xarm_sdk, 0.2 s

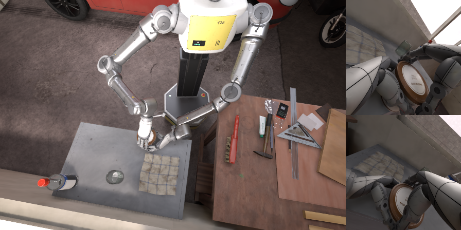R 586 -344 981, 5 1 -100, 94 -34 4, 104, tips 8 -16 130, 25 115 133, 6 113 135, -11 112 131. L 583 -357 952, -42 -87 -27, -91 40 13, 103, tips 9 10 133, 25 -111 135, 7 -107 136, -11 -108 132. Camera 824 -228 1937, -37 3 -93, 3 100 2
right.set_servo_cartesian([586.2, -344.1, 981.0, 177.7, -1.6, 70.4])
right.set_gripper_position(850)
right.move_thumb(8.1, -16.0, 130.0)
right.move_index(25.0, 115.3, 133.4)
right.move_middle(6.5, 113.4, 134.5)
right.move_ring(-11.2, 112.4, 131.2)
left.set_servo_cartesian([582.6, -356.6, 952.1, 154.5, -72.8, -89.2])
left.set_gripper_position(841)
left.move_thumb(8.8, 9.9, 132.8)
left.move_index(25.1, -111.2, 135.2)
left.move_middle(6.7, -106.6, 135.8)
left.move_ring(-10.9, -108.3, 131.7)

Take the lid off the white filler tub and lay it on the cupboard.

right.set_servo_cartesian([585.5, -344.0, 980.7, 177.8, -1.6, 70.4])
right.set_gripper_position(785)
right.move_thumb(8.1, 13.0, 135.0)
right.move_index(24.0, 99.3, 138.4)
right.move_middle(6.5, 106.4, 135.5)
right.move_ring(-11.2, 109.4, 132.2)
left.set_servo_cartesian([583.0, -356.9, 952.7, 153.8, -72.4, -88.5])
left.set_gripper_position(722)
left.move_thumb(5.8, -22.1, 136.8)
left.move_index(24.0, -93.2, 139.2)
left.move_middle(5.8, -94.9, 135.7)
left.move_ring(-11.0, -103.0, 132.5)
